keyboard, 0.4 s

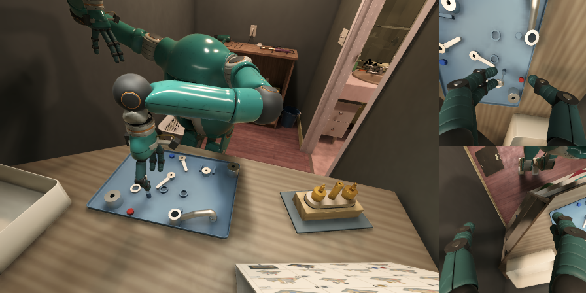R -432 235 837, 0 100 -1, 83 0 -55, 126, tips 0 -75 146, 12 74 147, -12 74 147. L -156 405 363, 1 100 -1, -8 -1 -100, 51, tips 0 35 145, 12 -33 147, -12 -33 147. Base. Camera 545, 4 63 78, 100 -7 0

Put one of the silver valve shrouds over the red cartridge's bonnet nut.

L> a92 f7 q1
